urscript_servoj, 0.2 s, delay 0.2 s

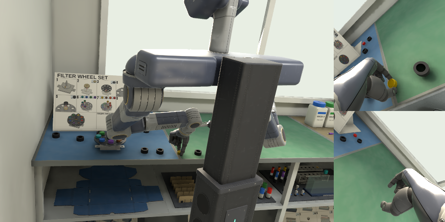R joints 82 49 -37 115 58 -108 -5, 373 -419 217, 0 0 -100, 100 0 0, 25, tips 15 19 124, 15 75 125, 6 44 74, -10 40 66, -21 39 59. L joints -9 49 -88 95 12 -94 87, 349 -131 16, 0 0 -100, -98 19 0, 11, tips 15 -27 125, 15 -63 126, 6 -44 74, -10 -40 66, -21 -39 60. Torso joints 611. Base. Camera -666 556 613, 82 -48 -32, -47 -88 11
servoj([1.4398, 0.8470, -0.6480, 2.0105, 1.0158, -1.8925, -0.0920]) # right
rq_move(188) # right
set_thumb([0.015, 0.019, 0.124]) # right
set_index([0.015, 0.075, 0.125]) # right
set_middle([0.006, 0.044, 0.074]) # right
set_ring([-0.010, 0.040, 0.066]) # right
set_little([-0.021, 0.039, 0.059]) # right
servoj([-0.1505, 0.8605, -1.5288, 1.6517, 0.2138, -1.6387, 1.5170]) # left
rq_move(225) # left
set_thumb([0.015, -0.027, 0.125]) # left
set_index([0.015, -0.063, 0.126]) # left
set_middle([0.006, -0.044, 0.074]) # left
set_ring([-0.010, -0.040, 0.066]) # left
set_little([-0.021, -0.039, 0.060]) # left
set_torso([0.611])
set_base([0.000, 0.000, 0.0000])

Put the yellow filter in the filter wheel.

servoj([1.4407, 0.8444, -0.6494, 2.0111, 1.0142, -1.8913, -0.0936]) # right
rq_move(189) # right
set_index([0.015, 0.074, 0.125]) # right
servoj([-0.1505, 0.8963, -1.5009, 1.6938, 0.2520, -1.6871, 1.5034]) # left
rq_move(255) # left
set_thumb([0.016, -0.042, 0.121]) # left
set_index([0.017, -0.048, 0.122]) # left
set_middle([0.006, -0.044, 0.069]) # left
set_ring([-0.010, -0.040, 0.062]) # left
set_little([-0.020, -0.039, 0.056]) # left
set_base([0.000, 0.000, -0.0002])
